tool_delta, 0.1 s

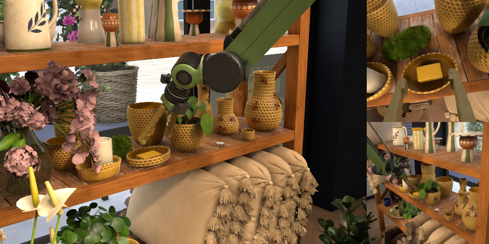R -86 360 1240, -38 82 43, 75 0 66, 80. Camera 450, 0 25 97, 100 1 0

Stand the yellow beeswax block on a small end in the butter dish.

R499500500500500501500
